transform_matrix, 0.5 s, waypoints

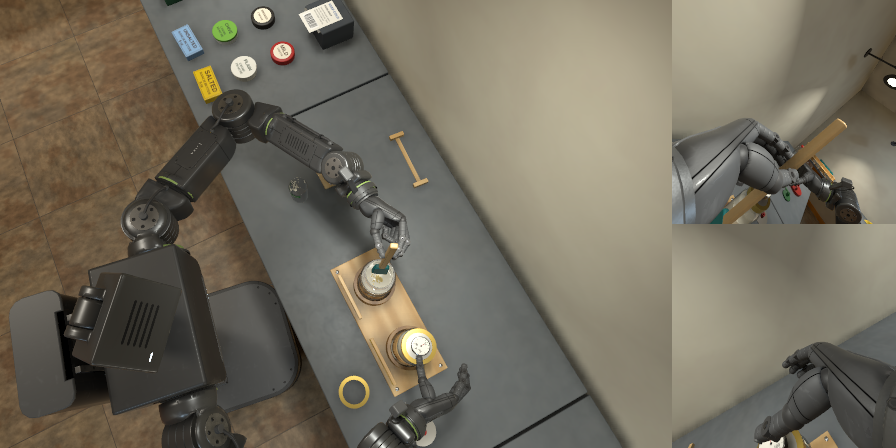R 549 -239 1080, 44 78 -45, 87 -50 -2, 76, tips 13 -5 105, 18 83 105, 3 84 105, -11 84 102, -23 84 88. L 509 -11 1179, -37 -93 1, -93 37 -1, 9, tips 13 -29 104, 19 -50 105, 5 -50 104, -8 -36 47, -18 -35 43. Base. Camera 354 -159 2009, 9 27 -96, 95 -31 0
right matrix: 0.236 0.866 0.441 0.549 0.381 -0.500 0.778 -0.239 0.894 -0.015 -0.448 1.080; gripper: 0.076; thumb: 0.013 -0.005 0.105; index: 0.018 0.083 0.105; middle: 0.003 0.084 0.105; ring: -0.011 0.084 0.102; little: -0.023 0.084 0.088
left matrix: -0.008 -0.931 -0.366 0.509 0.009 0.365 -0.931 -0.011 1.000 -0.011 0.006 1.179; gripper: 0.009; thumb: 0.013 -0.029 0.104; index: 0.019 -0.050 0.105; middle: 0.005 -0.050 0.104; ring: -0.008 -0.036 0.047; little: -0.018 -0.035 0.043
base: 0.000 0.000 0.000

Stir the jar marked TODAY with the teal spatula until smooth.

right matrix: 0.238 0.866 0.440 0.549 0.384 -0.500 0.776 -0.239 0.892 -0.016 -0.452 1.079; thumb: 0.012 -0.006 0.105; middle: 0.003 0.083 0.105
left matrix: -0.005 -0.931 -0.365 0.509 0.024 0.365 -0.931 -0.010 1.000 -0.013 0.021 1.055; gripper: 0.000; thumb: 0.016 -0.050 0.095; index: 0.018 -0.038 0.101; middle: 0.004 -0.042 0.101; little: -0.018 -0.034 0.044
